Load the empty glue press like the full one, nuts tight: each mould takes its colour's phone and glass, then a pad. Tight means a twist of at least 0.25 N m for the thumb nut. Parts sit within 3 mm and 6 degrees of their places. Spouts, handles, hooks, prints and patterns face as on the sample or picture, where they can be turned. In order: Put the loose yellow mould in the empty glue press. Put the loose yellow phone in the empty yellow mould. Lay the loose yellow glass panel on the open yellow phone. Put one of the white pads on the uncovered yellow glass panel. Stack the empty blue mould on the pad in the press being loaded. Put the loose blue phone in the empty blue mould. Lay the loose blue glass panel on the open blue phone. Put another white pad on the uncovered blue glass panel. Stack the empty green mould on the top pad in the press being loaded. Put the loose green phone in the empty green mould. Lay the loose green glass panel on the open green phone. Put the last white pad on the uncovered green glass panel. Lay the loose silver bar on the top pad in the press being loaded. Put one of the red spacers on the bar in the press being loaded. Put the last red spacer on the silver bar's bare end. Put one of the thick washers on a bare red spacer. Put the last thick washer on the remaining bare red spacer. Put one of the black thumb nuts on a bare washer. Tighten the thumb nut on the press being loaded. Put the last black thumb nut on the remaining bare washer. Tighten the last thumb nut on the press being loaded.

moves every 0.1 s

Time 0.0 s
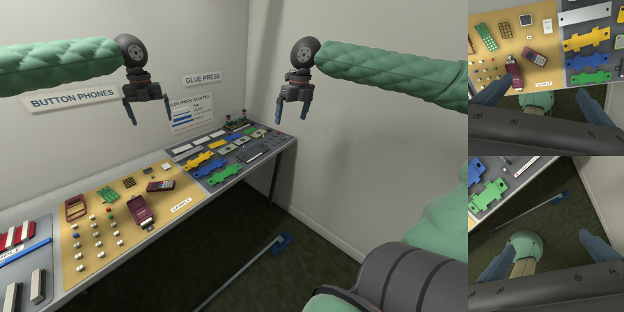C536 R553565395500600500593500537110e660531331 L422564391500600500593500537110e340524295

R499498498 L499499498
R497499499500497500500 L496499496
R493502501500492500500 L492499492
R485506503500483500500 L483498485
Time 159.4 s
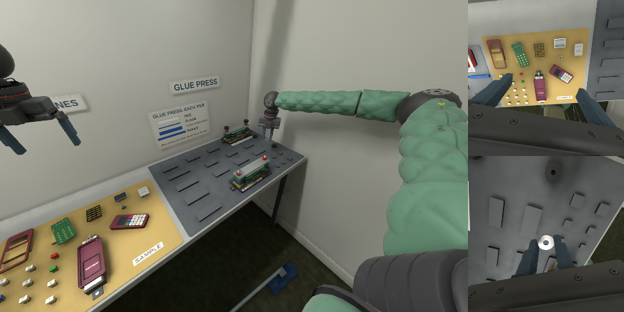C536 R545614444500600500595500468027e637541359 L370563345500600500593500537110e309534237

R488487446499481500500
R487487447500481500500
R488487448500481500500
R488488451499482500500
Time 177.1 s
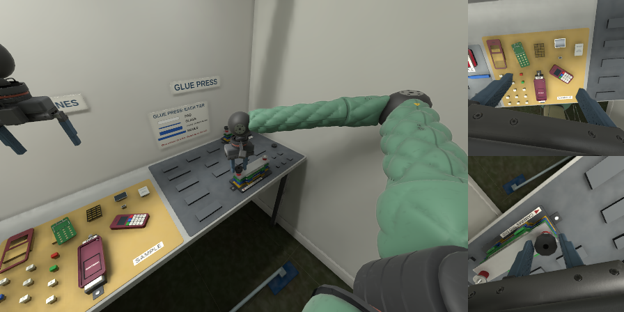C536 R503617383500600500409500459044e627544367 L370564345500600500593500537110e309534237

R501499499500444500500
R500498499500443500500e496501503
R501499499500464500484
R500499499500507500500
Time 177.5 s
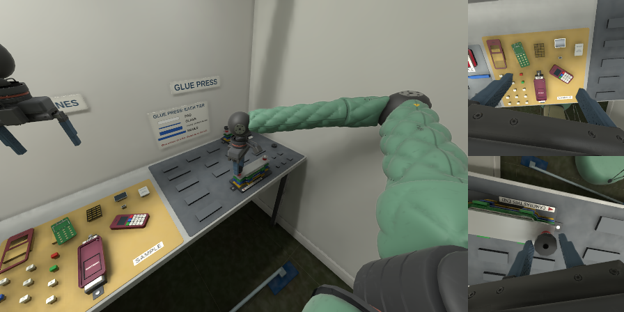C536 R503617383500600500458500409038e627544367 L370564345500600500593500538110e309534237

R501499499500541500500e495501503
R500499499500555500500
R500499499500556500500e495499503
R500499499500556500500
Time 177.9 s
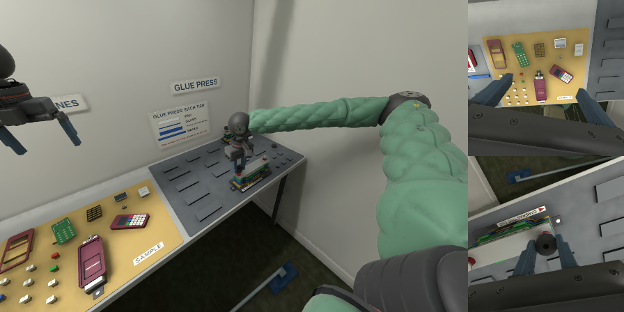C536 R503617383500600500411500454033e627544367 L370564345500600500593500538110e309534237

R500499499500557500500e495499503
R501499499500557500500
R501499499500556500500e497498502
R501499499500556500500
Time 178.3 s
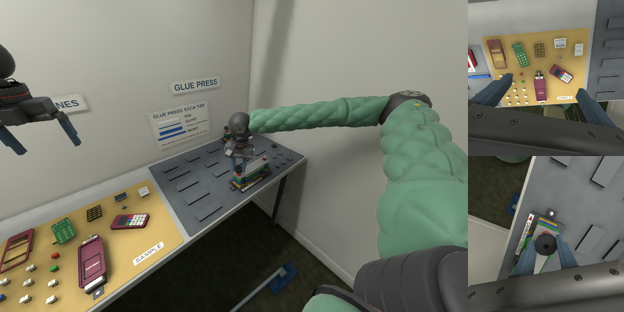C536 R503617383500600500406500533033e627544367 L370564345500600500593500537110e309534237

R500499499500556500500
R500499499500556500500e496500503
R501499499500555500500
R501499499500556500500e496498502
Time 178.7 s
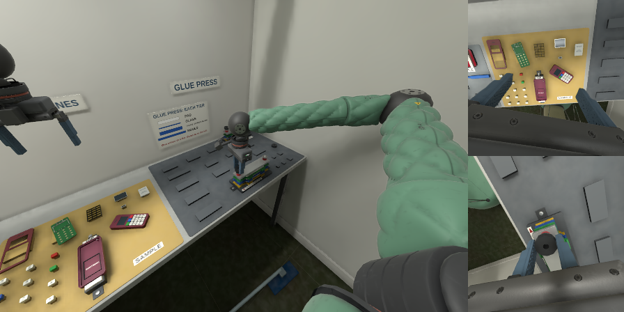C536 R503617383500600500458500591033e627543367 L370564345500600500593500538110e309534237

R501499499500556500500
R501499499500556500500
R501499499500556500500e495498503
R501499499500557499500
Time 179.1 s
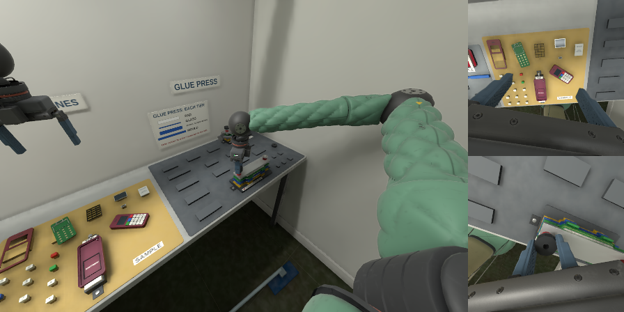C536 R503617383500600500536500593033e628542366 L370563345500600500593500537110e309534237

R501499499500555499500
R501499499500556500500e494500503
R501499499500556500500
R501499499500555500500
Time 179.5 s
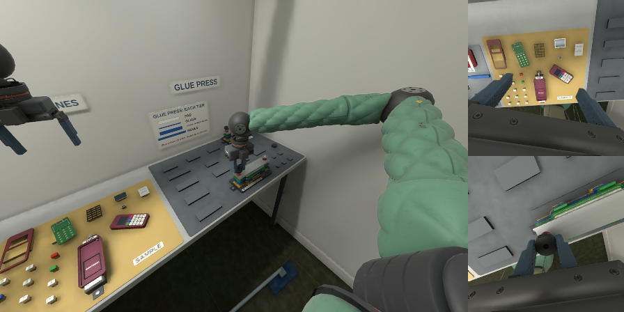C536 R503617383500600500592500539033e627542366 L370564345500600500593500538110e309534237

R501499499500555500500e495499503
R501499499500557500500
R501499499500556500500e494498503
R501499499500555500500
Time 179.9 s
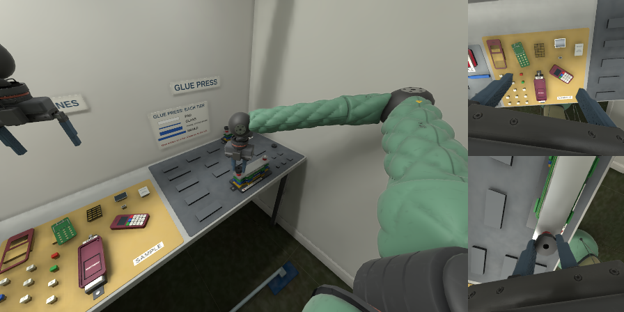C536 R503617383500600500592500460033e627542366 L370564345500600500593500538110e309534237

R500499499500555500500e495499503
R500499499500557500500
R500499499500554500500e496498503
R501499499500538500500
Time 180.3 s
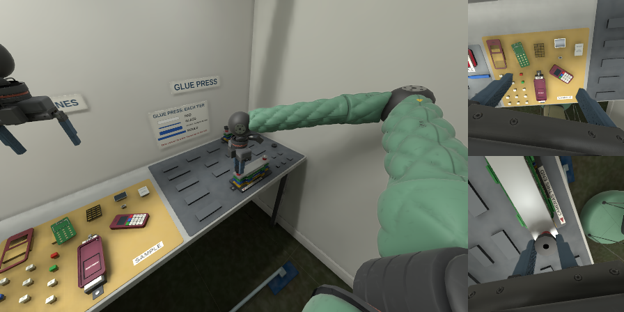C536 R503617383500600500537500407033e627541366 L370563345500600500593500538110e309534237

R501499499500517500500
hold
hold
R500499499500478500510
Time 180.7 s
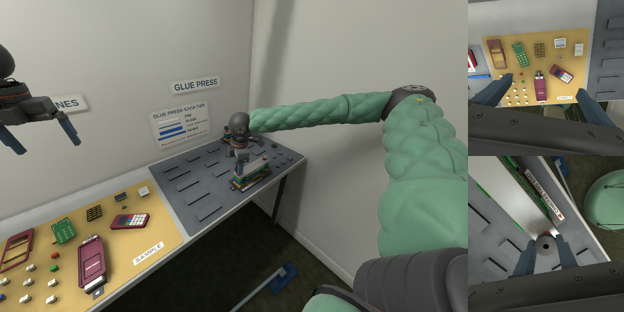C536 R503617383500600500523500403033e627540366 L370564345500600500593500537110e309534237

R500499499500456500500e496501503
R500499499500445500500
R501498499500445500500
R501498499500444500500e496503503
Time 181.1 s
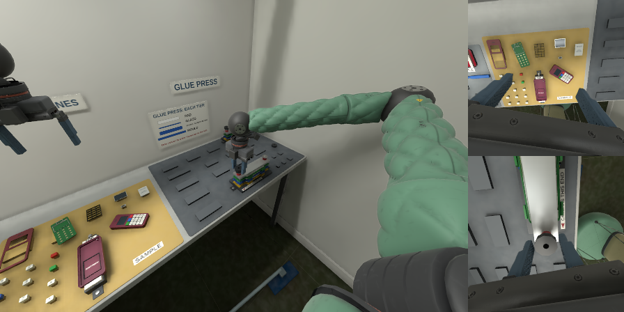C536 R503617383500600500580500440043e627541366 L370563345500600500593500538110e309534237

R501499499500443500500
R500498499500444500500e494502504
R500499499500443500500
R500498500500444500500e496501503
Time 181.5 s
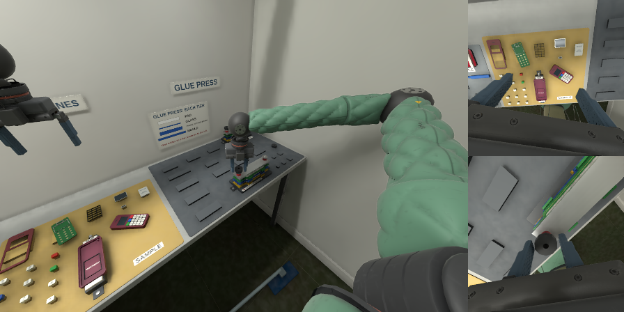C536 R503618383500600500599500517043e627543367 L370564345500600500593500538110e309534237

R501500499500444500500
R500499499500445500500e496500503
R500499499500444500500
R500498499500444500500
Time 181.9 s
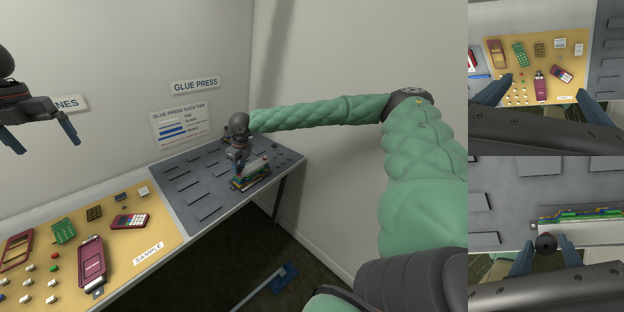C536 R503617383500600500557500582043e627542367 L370564345500600500593500537110e309534237

R501499499500443500500e496503503
R501499499500443500500
R500498499500445500500e497501503
R500499499500445500500
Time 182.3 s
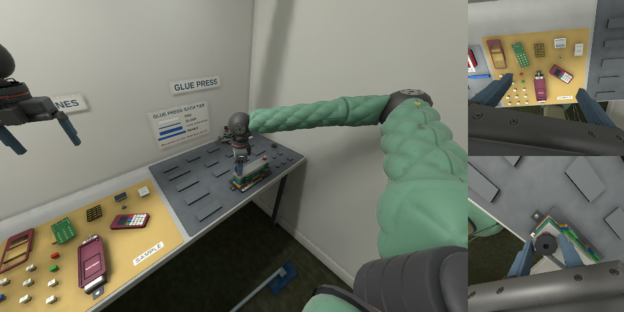C536 R503617383500600500480501598043e627543367 L370564345500600500593500538110e309534237

R500498499500444500500e497501503
R501499499500444500500
R501498499500444501500e496500502
R501499499500443501500
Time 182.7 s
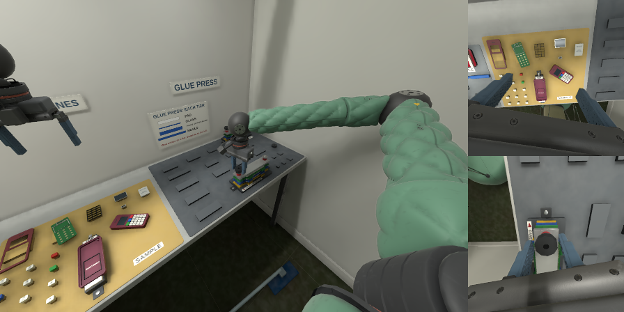C536 R503617383500600499416500554043e627544367 L370564345500600500593500538110e309534237

R500498500501444500500
R500499499501443500500e496502503
R500499499500444500500
R501499499500445500500
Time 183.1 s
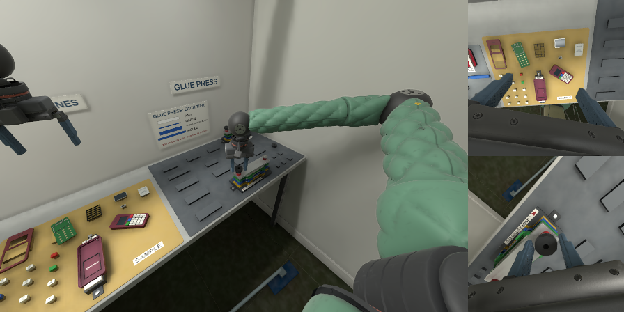C536 R503617383500600500403500477043e627544367 L370563345500600500593500537110e309534237

R501499499500444500500e496502503
R501499499500444500500
R500498499500444500500
R500499499500464500484e496502503
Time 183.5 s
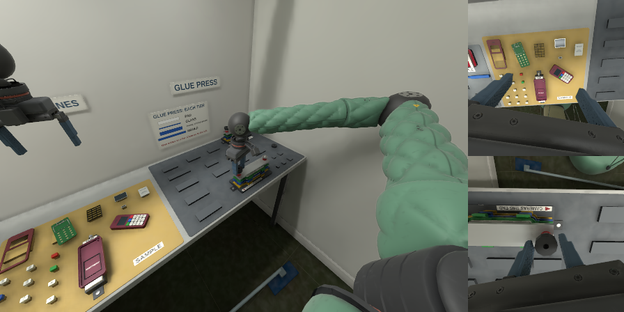C536 R503618383500600500449500414043e627545367 L370564345500600500593500538110e309534237

R500499499500506500500
R501499499500540500500e497498502
R501499499500554500500
R501499499500557500500
